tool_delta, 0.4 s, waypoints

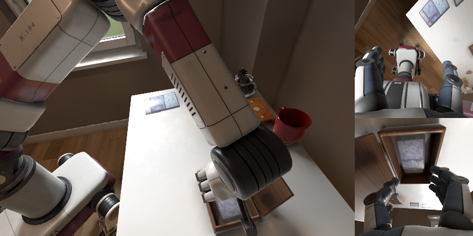R 66 423 186, 0 95 31, -98 7 -20, 68, tips 0 -43 145, 23 42 147, 0 42 147, -23 42 147. L -328 138 566, 0 100 0, 79 0 -61, 126, tips 0 76 145, 23 -74 147, 0 -74 147, -23 -74 147. Camera 512, -9 70 71, 99 12 0

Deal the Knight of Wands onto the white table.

R363491520505518494523t500488500i500511500m500511500r500511500 L500499500500500500500
